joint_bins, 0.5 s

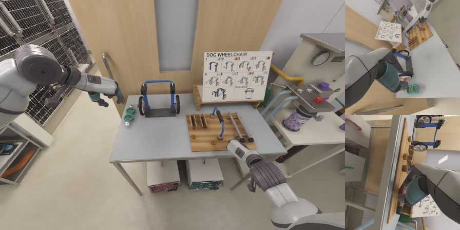R joints -22 32 6 134 2 -40 -37, 467 -390 916, 61 -59 -54, 70 71 1, 7, tips 21 40 153, 23 78 155, 9 56 79. L joints 58 68 -41 127 80 -65 -25, 562 241 1163, 32 11 -94, -33 94 -1, 18, tips 21 -31 154, 23 -85 154, 9 -54 93. Torso joints 556. Head -3 47. Camera 124 -4 1536, 68 -3 -73, -5 -100 0

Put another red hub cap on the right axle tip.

178 154 130 134 177 68 150 0 128 123 130 127 134 130 128 128 128 128 128 128 128 128 128 128 39 128 128 128 128 128 128 128 128 128 128 128 128
